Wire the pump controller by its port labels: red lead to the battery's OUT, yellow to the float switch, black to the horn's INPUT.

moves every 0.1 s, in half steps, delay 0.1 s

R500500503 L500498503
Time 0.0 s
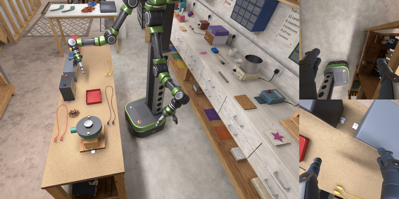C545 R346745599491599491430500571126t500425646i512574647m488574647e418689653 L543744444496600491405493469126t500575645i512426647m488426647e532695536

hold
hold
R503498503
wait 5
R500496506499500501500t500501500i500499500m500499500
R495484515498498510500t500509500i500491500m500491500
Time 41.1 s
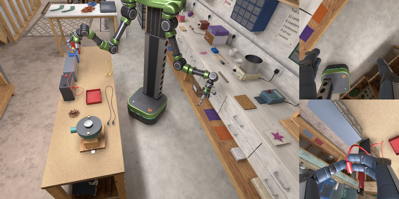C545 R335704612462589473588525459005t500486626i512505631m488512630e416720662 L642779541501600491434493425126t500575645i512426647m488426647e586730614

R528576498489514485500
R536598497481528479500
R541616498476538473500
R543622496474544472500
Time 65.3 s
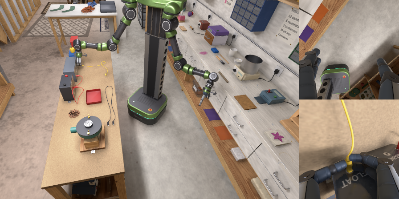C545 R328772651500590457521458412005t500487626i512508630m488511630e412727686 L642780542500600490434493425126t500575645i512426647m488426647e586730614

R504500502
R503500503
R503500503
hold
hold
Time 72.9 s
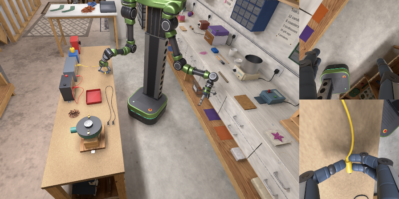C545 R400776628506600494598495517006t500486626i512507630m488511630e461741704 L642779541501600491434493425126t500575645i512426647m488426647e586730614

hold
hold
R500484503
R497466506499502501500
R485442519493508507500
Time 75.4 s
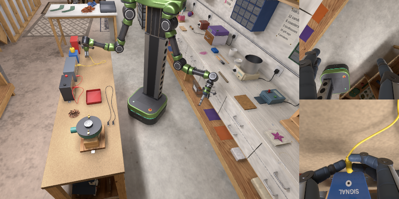C545 R334771695490599498525500403006t500486626i512507630m488511630e427735695 L642779541501600491434493425126t500575645i512426647m488426647e586730614

hold
L501500501
hold
hold
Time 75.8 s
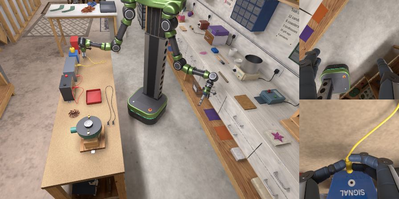C545 R329773695492600499523501403006t500486626i512507630m488511630e421732694 L642779541501600491434493425126t500575645i512426647m488426647e586730614

hold
hold
R485500498499502501500t500511494i500490494m500489494
R469500493497506503500t500512493i500489494
R461500490
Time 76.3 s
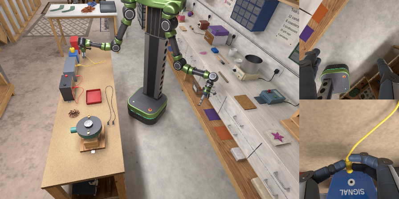C545 R328773694492600498523500403006t500486626i512507630m488511630e421732694 L642779541501600491434493425126t500575645i512426647m488426647e586730614

R462500491
R468500494m500488494
R475498496
R478498496
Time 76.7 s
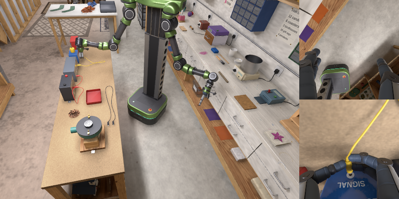C545 R322773693491600498521500402006t500486626i512507630m488511630e415729693 L642779541501600491434493425126t500575645i512426647m488426647e586730614

R479498495
R476498495
R473496495
R478498496
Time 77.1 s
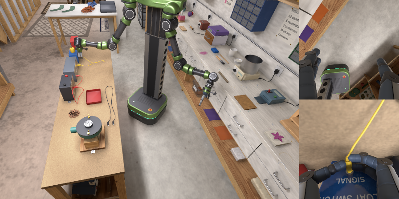C545 R319773692491600498521500402006t500486626i512507630m488511630e412727692 L642780541501600491434493425126t500575645i512426647m488426647e586730614

hold
R483498499499500501500
hold
hold
R490500501
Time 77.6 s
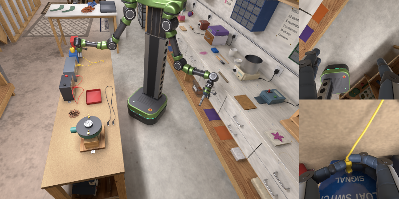C545 R319772692492600498520499402005t500486626i512507630m488510630e411727692 L642780541500600490434493425126t500575645i512426647m488426647e586730614

R497500503
R501500504
R501500504
R501500504
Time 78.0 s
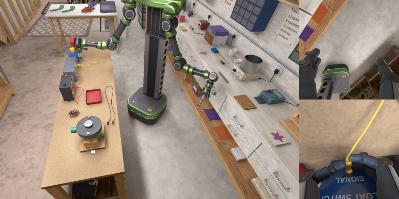C545 R319772692491600498521499402005t500486626i512507630m488510630e411727692 L642780541501600491434493425126t500575645i512426647m488426647e586730614

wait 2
Rt500512494
Rt500508496i500495496m500493495
Rt500499501i500505500m500502499
R499500501t500493503i500512501m500508500
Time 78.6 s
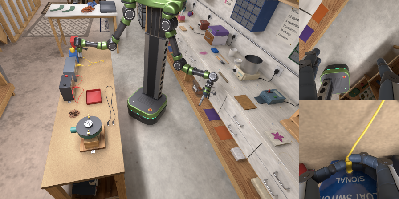C545 R319772692491600498521499402006t500486626i512508630m488511631e412727692 L642779541501600491434493425126t500575645i512426647m488426647e586730614

Rt500492504i500513501m500509500
Rt500493503i500511500m500508500
R501500501t500497501i500505500m500503500
Ri500501500
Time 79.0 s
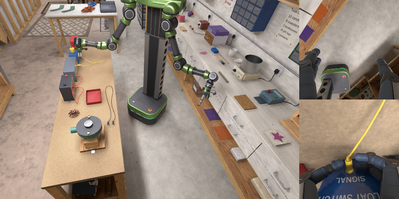C545 R319773692491600498521499402025t500479630i512521630m488520630e412727692 L642779541501600491434493425126t500575645i512426647m488426647e586730614

Ri500499500
hold
hold
R501500501
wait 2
R510488505
R521476505
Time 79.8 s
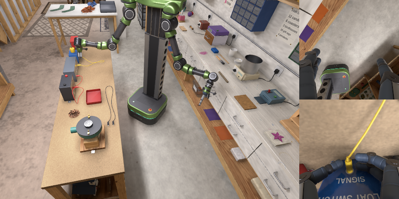C545 R319773692491600497521499402025t500478630i512520630m488520630e412727692 L642779541501600491434493425126t500575645i512426647m488426647e586730614

R536460507498500504500
R549448504498498510500
R563442486498490518500
R571440462497480527500
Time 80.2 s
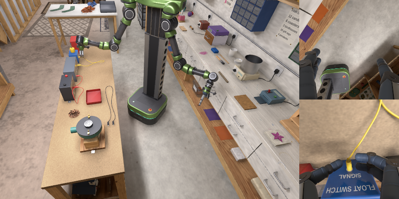C545 R325766692487599497521499402025t500478630i512520630m488520630e417730693 L642779541501600491434493425126t500575645i512426647m488426647e586730614

R575450437499470528500
R575460419499462525500
R575474407499458520500
R575484404499458520500
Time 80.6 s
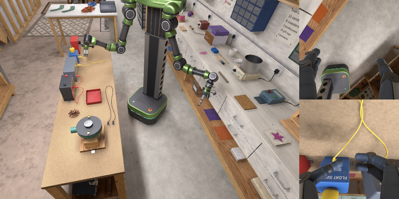C545 R338757681473596492539504408025t500478630i512520630m488520630e433737694 L642779541501600491434493425126t500575645i512426647m488426647e586730614

R575492404501456518500
R575494404502456517500
R572492404504454516500
R569490410506456516500
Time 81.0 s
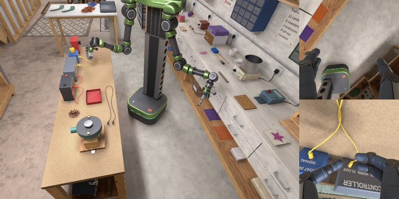C545 R350755664465593486560510421025t500478630i512520630m488520630e448740696 L642780541501600491434493425126t500575645i512426647m488426647e586730614

R557490426504464513500
R542490445501476507500
R524494470500486503500
hold
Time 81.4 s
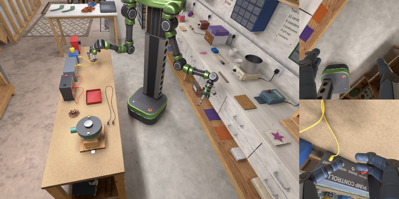C545 R360754651462591481574517434025t500478630i512520630m488520630e456741699 L642780541501600491434493425126t500575645i512426647m488426647e586730614

hold
hold
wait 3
R497500503
hold
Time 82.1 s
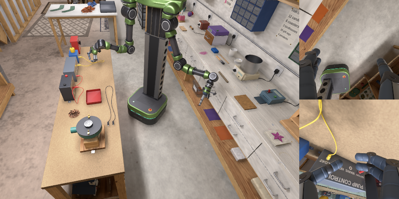C545 R361754650462591480575517436025t500478630i512520630m488520630e456741699 L642780541501600491434493425126t500575645i512426647m488426647e586730614

hold
hold
B501501500
B504504500
B510510500
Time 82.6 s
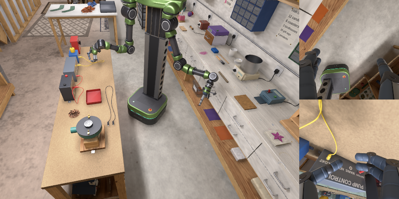C545 R360754650462591480575517436025t500478630i512520630m488520630e456741699 L642779541501600491434493425126t500575645i512426647m488426647e586730614

B517517500
R502500496500500500500 B524523500
B530530500
B535535500
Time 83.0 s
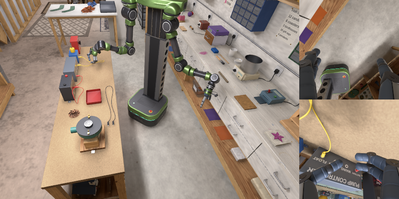C545 R362754642463591480575517436025t500478630i512520630m488520630e458741690 L644779533501600490434493425126t500575645i512426647m488426647e588730605

B540540500
B544543500
B546546500
B548547499
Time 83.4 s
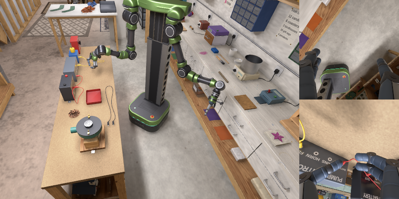C545 R367754618463591480575517436025t500478630i512520630m488520630e463741666 L649779509501600490434493425126t500575645i512426647m488426647e593730582

B548548499
B548547500
B546546500
B544543500
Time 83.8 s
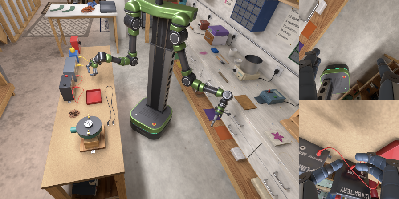C545 R374754588463591480575517436025t500478630i512520630m488520630e470741638 L655780479501600491434493425126t500575645i512426647m488426647e600730553

B540540500
B536535500
B530530500
B524524500
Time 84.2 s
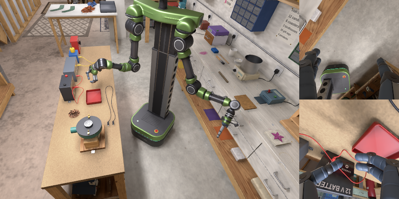C545 R379754564462591480575517436025t500478630i512520630m488520630e475741613 L660780455501600491434493425126t500575645i512426647m488426647e605730528

B517518500
B511511500
hold
hold
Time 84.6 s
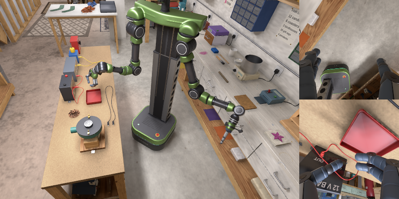C545 R382754553462591480575517436025t500478630i512520630m488520630e478741602 L663780443501600491434493425126t500575645i512426647m488426647e607730517

R500500503 B500500500
R512500486500494500500
R526502463500488500500
R545504437501478499500
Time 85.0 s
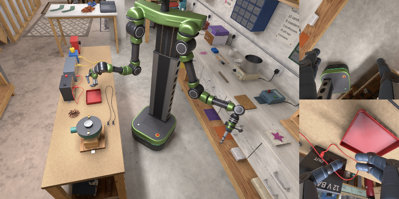C545 R382754553463591480575517436025t500478630i512520630m488520630e478741602 L663779444501600490434493425126t500575645i512426647m488426647e607730517

R560504421501470499500
R569504410503466500500
R574502406503462500500
R575502402503462500500
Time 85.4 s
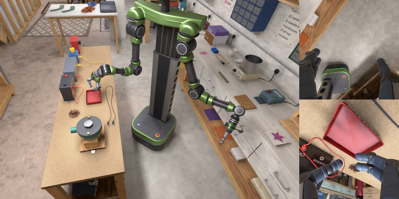C545 R390754541466591476583517446025t500478630i512520630m488520630e479741602 L663780443501600491434493425126t500575645i512426647m488426647e607730516

R576500399500462500500
R576500399500462500500
R577500400500464500500
R577502400500464497500
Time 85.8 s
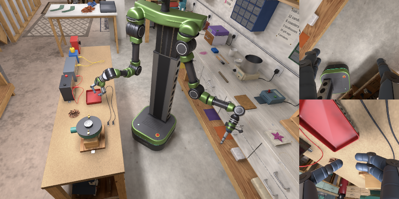C545 R403755524471591471592519466025t500478630i512520630m488520630e478741600 L663780443501600491434493425126t500575645i512426647m488426647e607730516

R576502399502466496500
R574502400505468493500
R574504400508470490500
R576506399509470486500
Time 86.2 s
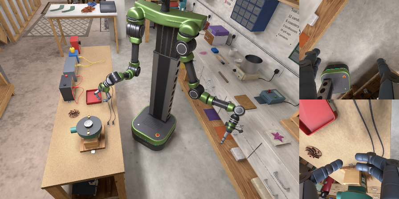C545 R418755504479592467598518489025t500478630i512520630m488520630e476740594 L663780443501600491434493425126t500575645i512426647m488426647e607730517

R576508399515470484500
R574512397521472481500
R571518400526474479500
R565534408532476479500
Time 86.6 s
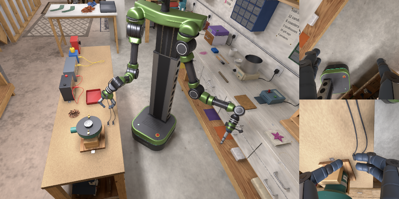C545 R431757486493596473599509507025t500478630i512520630m488520630e474737580 L663780443501600491434493425126t500575645i512426647m488426647e607730517

R556548422535480482500
R536554451526488487500
R517552477
R504534496504498499500
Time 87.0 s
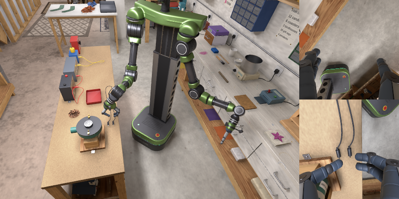C545 R441765472506600492598496519025t500478630i512520630m488520630e472730562 L663780443501600491434493425126t500575645i512426647m488426647e607730517

R500518503500500500500
hold
R500500503
hold
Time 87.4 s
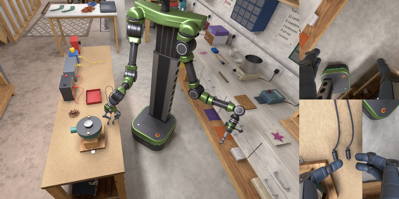C545 R442769471506600494598495520025t500478630i512520630m488520630e472730561 L663779444501600490434493425126t500575645i512426647m488426647e607730517

hold
hold
hold
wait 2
R500518503
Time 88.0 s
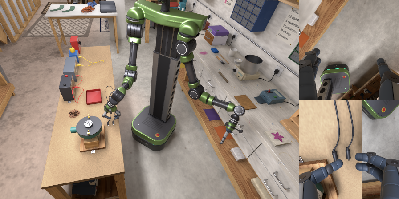C545 R442769471506600494598495520025t500478630i512520630m488520630e472730561 L663780443501600491434493425126t500575645i512426647m488426647e607730517

R501540501500498500500
R500558503
R500560503
R500552503
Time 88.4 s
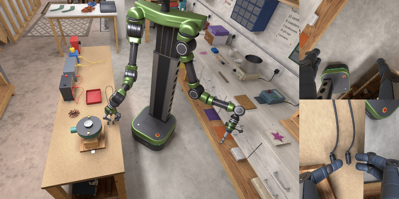C545 R442775471506600494598495520025t500478630i512520630m488520630e472730562 L663780443501600491434493425126t500575645i512426647m488426647e607730517

R500540503500500500500
hold
R501512504
R503510503t500504501i500495500m500495500
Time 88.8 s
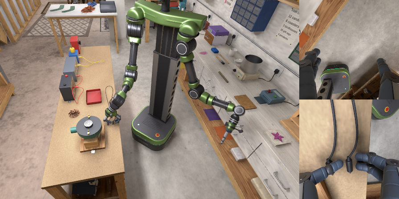C545 R442781471506600494598495521024t500479628i512520630m488520630e472731562 L663779444501600490434493425126t500575645i512426647m488426647e607730517

Rt500503501
Rt500503501i500495500m500495500
Rt500503502i500495500m500495500
Ri500495500m500495500
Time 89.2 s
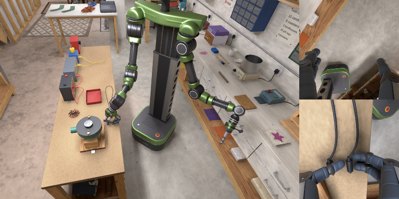C545 R442782471506600494598496521016t500483628i512515630m488515630e472731562 L663780443501600491434493425126t500575645i512426647m488426647e607730517

Rt500503502i500495500m500495500
Rt500498502i500495500m500499500
Ri500495500m500501500
Ri500495500
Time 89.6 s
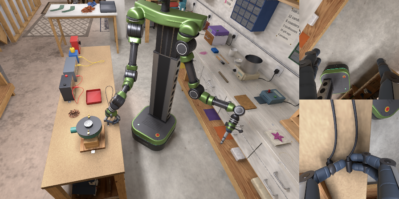C545 R442782471506600494598495521010t500485628i512511631m488512631e472731562 L663780443501600491434493425126t500575645i512426647m488426647e607730517

Ri500494500
hold
Rt500501500i500498499m500497499
Rt500506497i500495496m500493496
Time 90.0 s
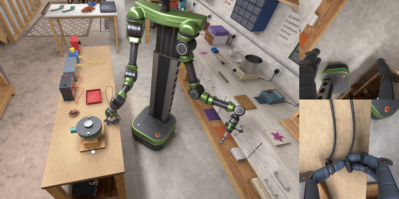C545 R442782471506600494598495521010t500484628i512507631m488514631e472731562 L663780444501600490434493425126t500575645i512426647m488426647e607730517

Rt500511494i500491494m500490495
R500504506t500512494i500490494m500490495
R500498506i500491495
R500494506
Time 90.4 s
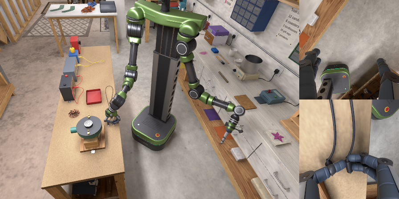C545 R442782471506600494598495521006t500486626i512507629m488511630e472731562 L663780443501600491434493425126t500575645i512426647m488426647e607730517

R500488503
R500482503
R500478503
R500476503
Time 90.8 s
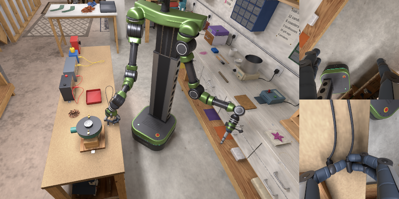C545 R442780471506600494598495520006t500486627i512507630m488511630e472731562 L663779443501600491434493425126t500575645i512426647m488426647e607730517

R499472501
R499474501
R500482503
hold
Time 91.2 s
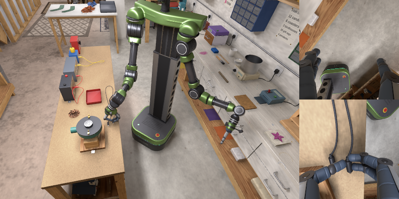C545 R442776471506600494598495521006t500486627i512507630m488511630e472731562 L663780443501600491434493425126t500575645i512426647m488426647e607730517

hold
hold
R499484501
R498468504
R492446518490502501500
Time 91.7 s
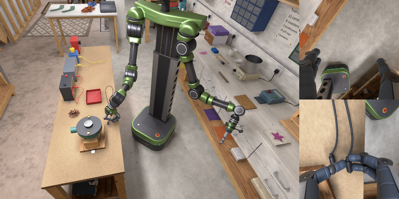C545 R442775471507600494598495521006t500486627i512507630m488511630e472731562 L663780443501600491434493425126t500575645i512426647m488426647e607730517

R481434539481504503500
R467430568474510507500
R455434593471514510500
R445448609473518511500
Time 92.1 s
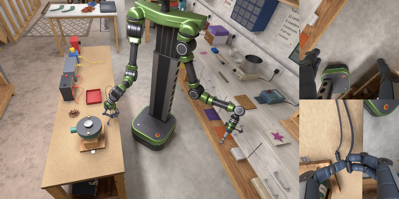C545 R440765476504599486598498519006t500486627i512507630m488511630e472733568 L663780443501600491434493425126t500575645i512426647m488426647e607730517

R441462616477520513500
R438476619482522513500
R436484620488522514500
R438488622492524512500
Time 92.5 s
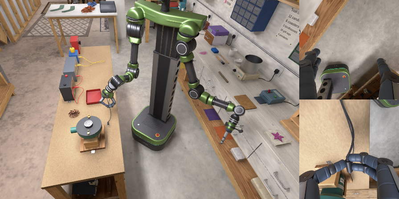C545 R430757494495596471599507507006t500486627i512507630m488511630e475739587 L663779444501600491434493425126t500575645i512426647m488426647e607730517

R438492622494526511500
R438494622497528511500
R438498622498528510500
R436498620500530508500
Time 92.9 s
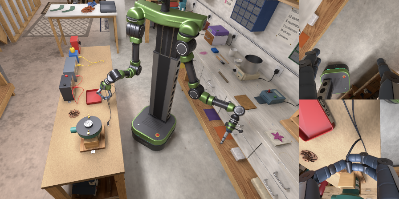C545 R419756515484593468599514492006t500486627i512507630m488511630e480741602 L663780443501600491434493425126t500575645i512426647m488426647e607730517

R438498619501532507500
R438498619503534506500
R438500619503534503500
R436500620503536503500
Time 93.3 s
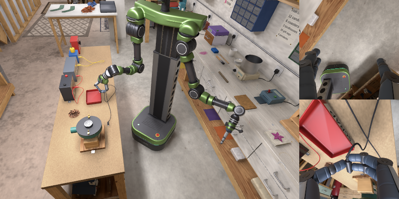C545 R408755535475593472595518474006t500486627i512507630m488511630e485740610 L663780443501600491434493425126t500575645i512426647m488426647e607730517

R436500620503538503500
R436500620501540501500
R436500620503540500500
R436500620501540499500
